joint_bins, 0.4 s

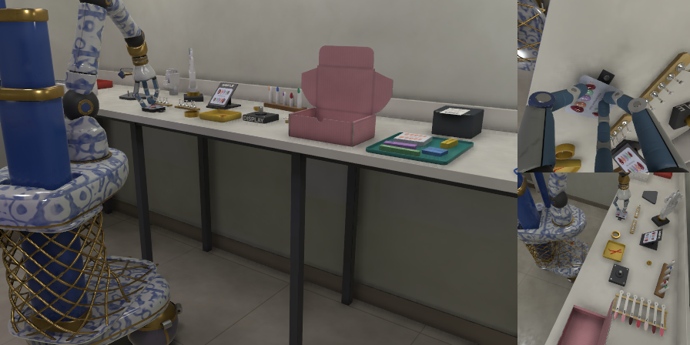R joints 40 11 43 113 -17 50 36, 486 -26 838, 18 -8 -98, 90 -39 20, 19, tips 0 -36 146, 7 4 147, -7 4 147. Torso joints 332. Base. Camera -1297 -922 1153, 92 24 -30, 24 -97 -1

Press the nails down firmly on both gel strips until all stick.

127 129 128 127 127 129 130 30 128 129 129 128 128 128 128 128 128 128 128 128 128
